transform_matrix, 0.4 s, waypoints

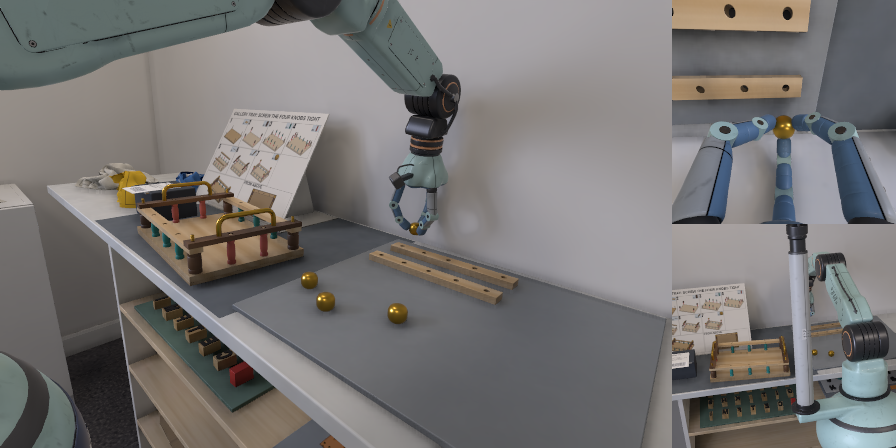R 682 38 58, 11 9 -99, 46 88 13, 21, tips 0 -19 146, 16 9 146, -16 9 146. Base. Camera 33 -362 284, 69 66 -30, 70 -71 3
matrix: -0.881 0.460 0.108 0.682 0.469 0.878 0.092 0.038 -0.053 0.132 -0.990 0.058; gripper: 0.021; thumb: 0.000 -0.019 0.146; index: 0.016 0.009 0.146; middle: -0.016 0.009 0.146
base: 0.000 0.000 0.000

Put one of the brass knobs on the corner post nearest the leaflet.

matrix: -0.877 0.468 0.109 0.652 0.477 0.874 0.091 0.087 -0.052 0.132 -0.990 0.088; gripper: 0.006; thumb: 0.000 -0.009 0.142; index: 0.004 0.003 0.139; middle: -0.003 0.001 0.140
